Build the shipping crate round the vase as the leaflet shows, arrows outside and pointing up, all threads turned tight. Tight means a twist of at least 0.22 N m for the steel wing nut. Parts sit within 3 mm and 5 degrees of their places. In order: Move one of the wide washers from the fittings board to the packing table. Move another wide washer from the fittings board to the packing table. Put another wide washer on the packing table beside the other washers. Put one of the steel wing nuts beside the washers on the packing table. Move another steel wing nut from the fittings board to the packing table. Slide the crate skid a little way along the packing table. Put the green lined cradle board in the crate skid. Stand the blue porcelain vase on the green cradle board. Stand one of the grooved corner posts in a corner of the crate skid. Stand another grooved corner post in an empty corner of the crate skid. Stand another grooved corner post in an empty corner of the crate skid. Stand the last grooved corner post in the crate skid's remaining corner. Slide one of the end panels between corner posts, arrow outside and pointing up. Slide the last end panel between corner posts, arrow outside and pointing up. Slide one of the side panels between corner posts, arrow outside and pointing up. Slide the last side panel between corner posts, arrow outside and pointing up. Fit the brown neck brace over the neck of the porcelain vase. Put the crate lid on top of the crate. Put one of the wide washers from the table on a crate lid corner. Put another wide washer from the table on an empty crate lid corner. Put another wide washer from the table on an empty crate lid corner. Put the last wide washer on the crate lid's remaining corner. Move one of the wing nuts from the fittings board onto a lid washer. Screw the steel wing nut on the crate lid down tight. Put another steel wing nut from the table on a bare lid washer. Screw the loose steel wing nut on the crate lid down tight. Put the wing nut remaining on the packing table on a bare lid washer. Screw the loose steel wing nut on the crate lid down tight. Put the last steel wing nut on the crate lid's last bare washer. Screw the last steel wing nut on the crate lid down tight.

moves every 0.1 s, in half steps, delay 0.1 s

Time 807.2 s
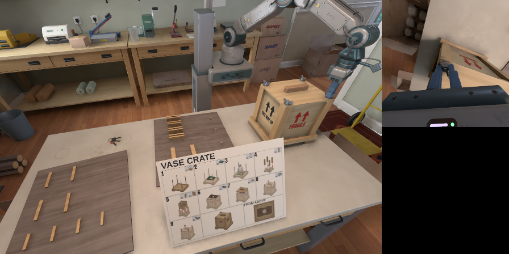C540 R647606419500600501421501438014e609520494

hold
R502502499498542501500
R502502499498586501500
R502502499497606499500
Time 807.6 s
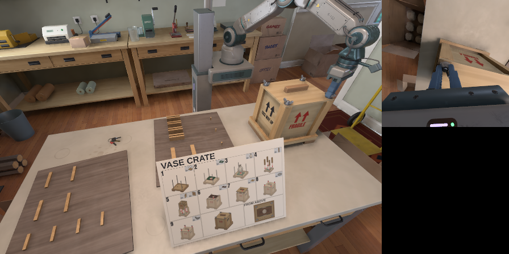C540 R647606419500600501411500455013e610521495

R502502499497608499500
R502502499497610499500
R500502500497610499500
R500502500497608499500
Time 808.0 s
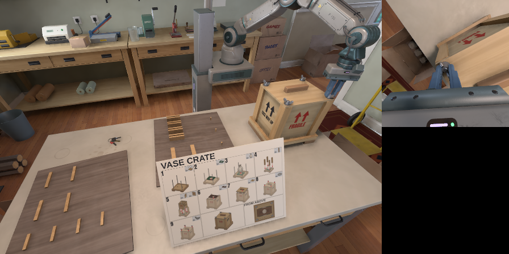C540 R647606419500600501405499531013e614522497

R500502500499608498500
R500502500500608500500
R500502500500600500500
R498502501500566500500
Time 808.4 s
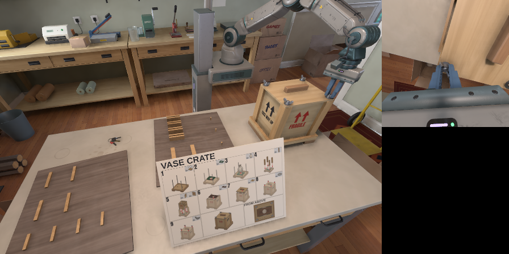C540 R648606419500600500460500592014e620524500

hold
hold
R498502501501504502500
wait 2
R498502501501502502520
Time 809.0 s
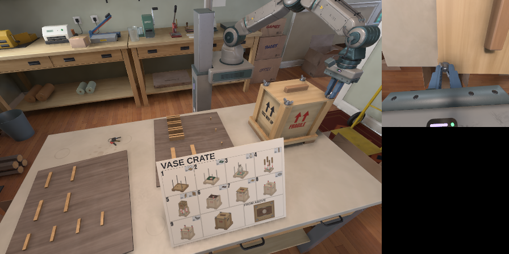C540 R648606419500600500470500595014e620524500

hold
hold
R503498501500502500500
hold
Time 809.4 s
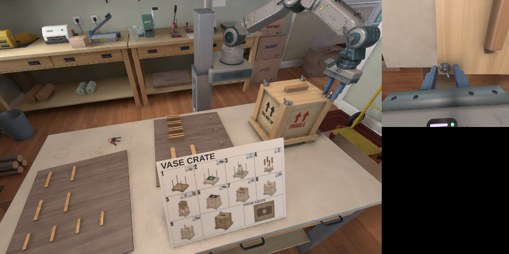C540 R647606419499600501471499596034e621525500

R500490500
R498478501
R495456508
R490442518
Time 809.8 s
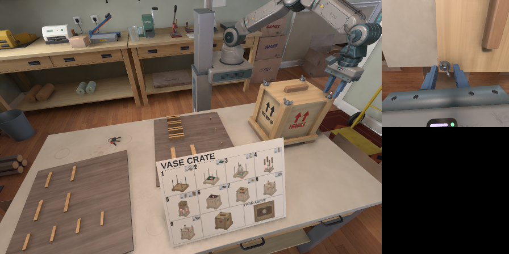C540 R647603419500600501471499596034e620524500

R478440537e476444536
R467446553
R460452565
R457458571500500500526
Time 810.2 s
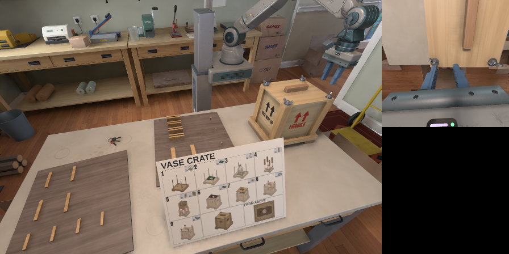C540 R641590430500600500471500596034e615509511

R453462576
R453462579
R454464578
R459470570
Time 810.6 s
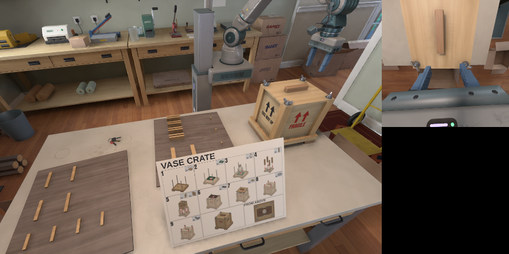C540 R633583444500600499471500596060e608499523

R470478550503500501500
R481486531
R491494513
hold
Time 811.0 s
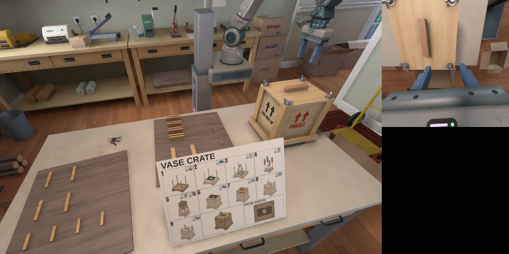C540 R628578454500600500471500596060e599491533

hold
hold
hold
hold
